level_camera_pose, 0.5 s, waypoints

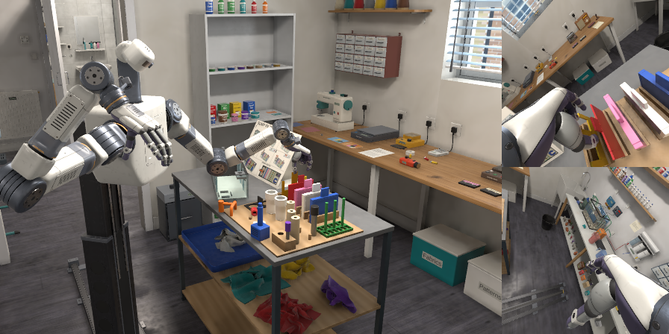R -262 344 1078, 0 100 0, 97 0 -26, 96, tips 15 -12 123, 21 106 124, 4 106 125, -13 107 122, -28 104 102. L 225 682 1937, 0 100 0, -88 0 -48, 35, tips 15 -12 125, 15 -81 125, 6 -44 74, -10 -40 66, -21 -39 60. Base. Camera 869, 0 33 95, 100 1 0
R435586519500600500597500474096t500500500i500500500m500500500r500500500l500500500 L556670734500600500412500452035t500500500i500500500m500500500r500500500l500500500 B500500500

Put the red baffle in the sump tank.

R434586520 L556671734500600500412500452035
